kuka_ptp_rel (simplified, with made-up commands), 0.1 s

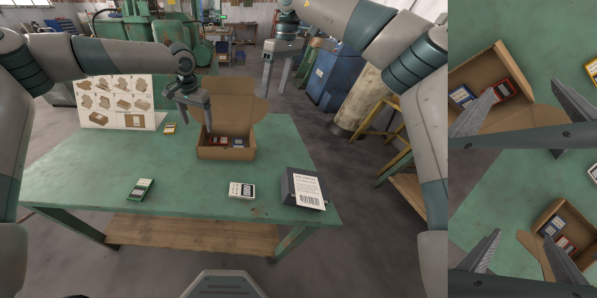R joints 110 23 -87 66 -78 107 -166, 708 -179 248, 0 0 -100, -51 86 0, 79. L joints 112 28 -107 94 101 -77 40, 669 121 120, 16 -4 -99, 40 92 3, 105. Torso joints 553. Base. Head 1 43. Camera 139 2 483, 73 1 -69, 2 -100 0

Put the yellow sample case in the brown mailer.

L: PTP_REL {A1 -0.37, A2 1.16, A3 0.19, A4 -0.92, A5 0.34, A6 -0.65, A7 -6.14}
L: GRIP(107.9)
